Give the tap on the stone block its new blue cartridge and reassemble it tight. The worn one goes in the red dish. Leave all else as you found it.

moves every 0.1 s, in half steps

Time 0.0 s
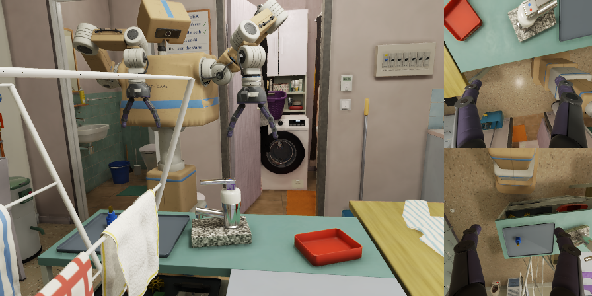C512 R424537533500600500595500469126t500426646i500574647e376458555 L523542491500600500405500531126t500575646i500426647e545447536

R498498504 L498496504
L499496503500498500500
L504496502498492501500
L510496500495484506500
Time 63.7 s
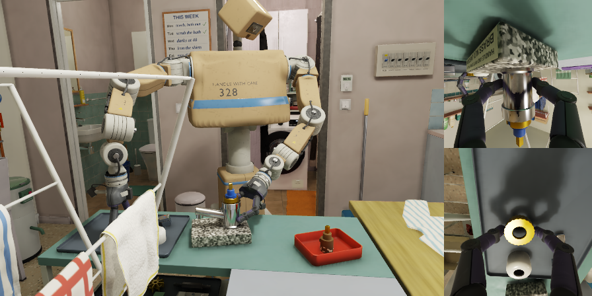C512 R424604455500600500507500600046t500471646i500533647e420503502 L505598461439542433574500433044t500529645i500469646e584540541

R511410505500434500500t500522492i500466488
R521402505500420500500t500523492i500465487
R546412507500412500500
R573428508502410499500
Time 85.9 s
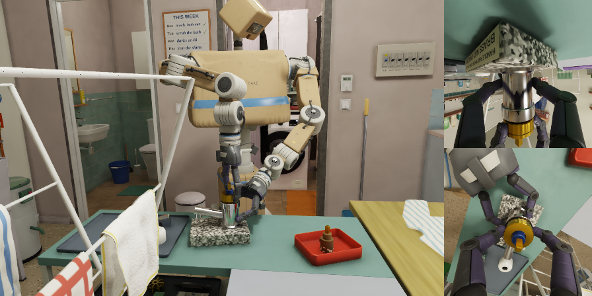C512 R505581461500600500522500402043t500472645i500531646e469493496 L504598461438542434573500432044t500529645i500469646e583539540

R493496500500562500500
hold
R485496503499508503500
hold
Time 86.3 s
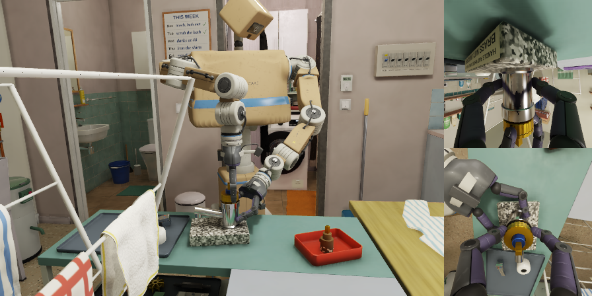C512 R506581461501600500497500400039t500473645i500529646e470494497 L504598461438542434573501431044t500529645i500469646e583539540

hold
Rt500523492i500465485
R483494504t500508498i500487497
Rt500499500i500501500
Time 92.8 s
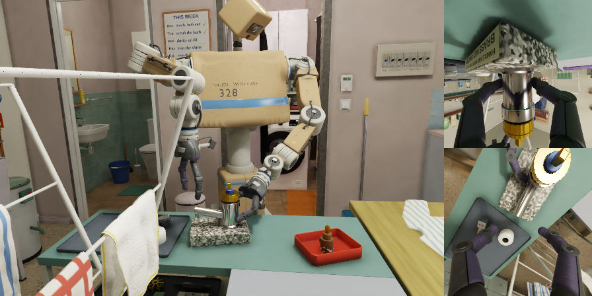C512 R473577458500600500551500414071t500456646i500544646e441484495 L504599461438543434573500432044t500529645i500469646e584540540

R409542494500468500500
R412544492500468500500
R422552495498468501500e463546506
R437556497498470501500e476552507
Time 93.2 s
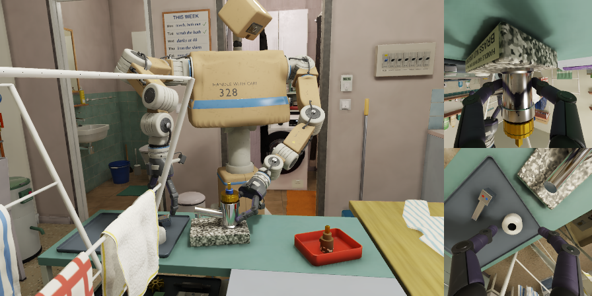C512 R454588456500600501570500428072t500456646i500544646e431490496 L504599461438542434573500432044t500529645i500469646e584540541

R461548500498476501500
R487536502498482501500
R499518503
R502502503500498500500
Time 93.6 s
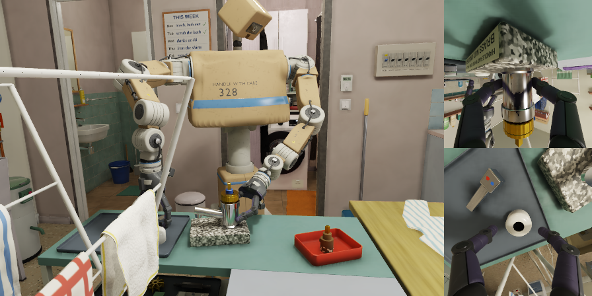C512 R449597455500600500579500438072t500456646i500544646e430495497 L504599461438542434573501432044t500529645i500469646e584539541

R502496503
hold
R502500503
R501512502
R501524502
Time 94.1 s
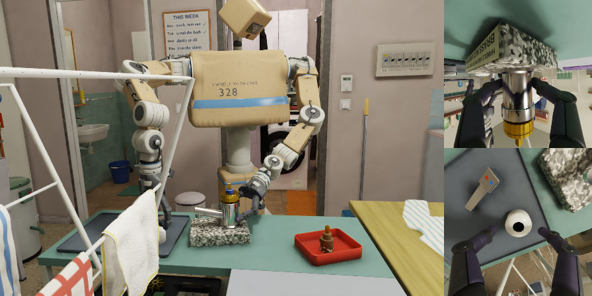C512 R449598455500600501579500438072t500456646i500544646e431497497 L504599461438542434573500432044t500529645i500469646e584539541

R500536500
R500542500t500505500i500495500
R500534500
R502520503t500505500i500495500
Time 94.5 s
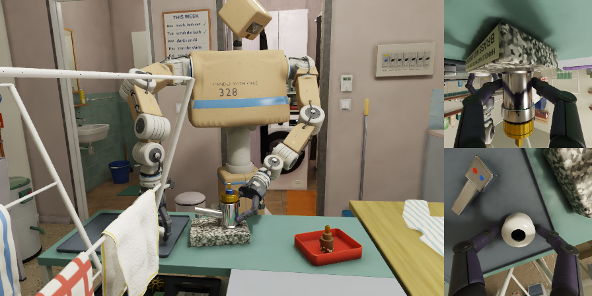C512 R449607455500600501579500438065t500459646i500541646e435503497 L504599461438542434573500432044t500529645i500469646e584539541

R501508504t500505500i500495500
Rt500505500i500495500
Rt500505500i500495500
Rt500505500i500495500
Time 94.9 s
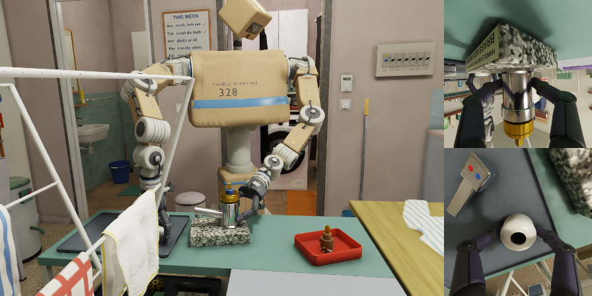C512 R449608455500600500579500438055t500465646i500536647e435504497 L504599461438542434573500432044t500529645i500469646e584539541

Rt500505499i500492499
Rt500517496i500474493
Rt500529490i500458483
Rt500532488i500453479
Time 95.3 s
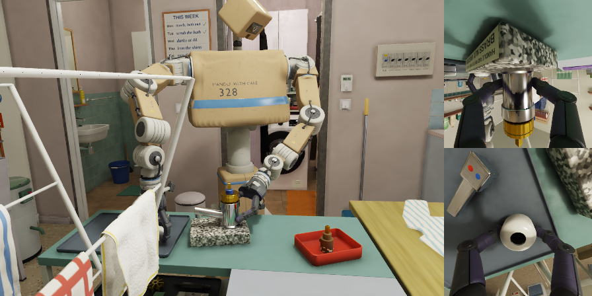C512 R449608455500600500579500438050t500467645i500534646e435504497 L504599461438542434573500432044t500529645i500469646e584539541

R502496503t500534487i500453479
Rt500533488
hold
hold
R502484503
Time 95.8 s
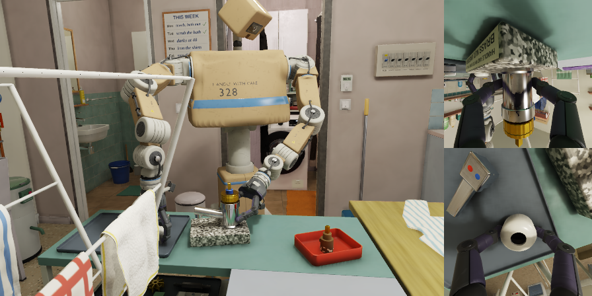C512 R449608455500600501579500438050t500467645i500534646e435504497 L504599461438542434574500432044t500529645i500469646e584539541

R502468503
R501448502500494500500
R501430502500490500500
R508412504500484500500
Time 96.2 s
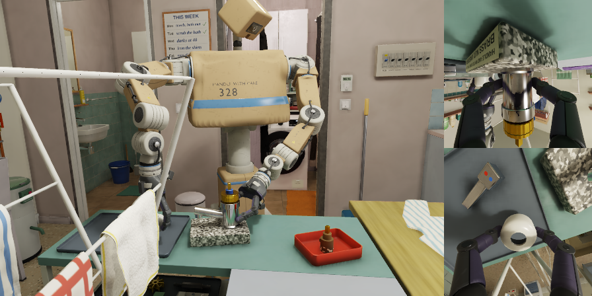C512 R449596454500600500582500443050t500467645i500534646e431497497 L504599461438542434574500432044t500529645i500469646e584539541

R519400506500482500500
R542406508501480502500
R567416510501480502500
R586432512503480501500
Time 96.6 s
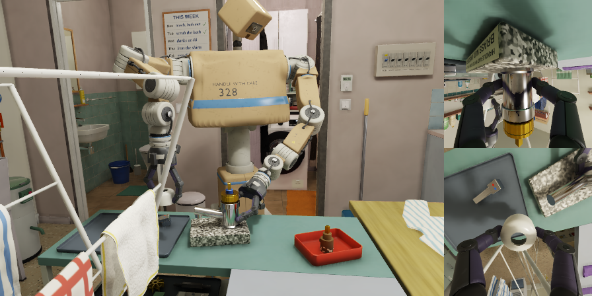C512 R460578455500600500589500455050t500467645i500534646e431485497 L504599461438542434574500432044t500529645i500469646e584539541

R594442513502480499500
R594450513500482500500
R596450512500482500500
R598456513502482499500
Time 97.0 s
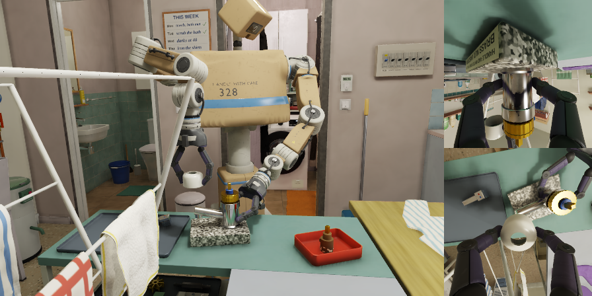C512 R480567458500600500595500469050t500467645i500534646e444479495 L504599461438542434574500432044t500529645i500469646e583540541

R598466513500480500500
R596484512500480500500
R586502512500482500500
R568508511500486500500
